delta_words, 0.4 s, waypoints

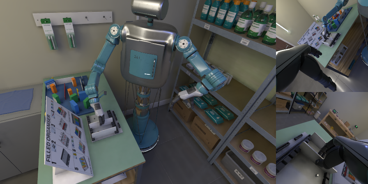R -196 800 650, 3 100 -9, 43 -9 -90, 14, tips 15 32 125, 21 61 126, 5 61 125. L 271 555 573, 0 100 0, 100 0 7, 96, tips 15 12 123, 21 -106 124, 4 -106 125. Base. Camera 857, 4 63 77, 100 -6 0

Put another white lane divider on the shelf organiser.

R left 4 up 19 away 3 cw 1 open 1t500500500i500500500m500499500 Lt500500500i500500500m500500500 B500500500
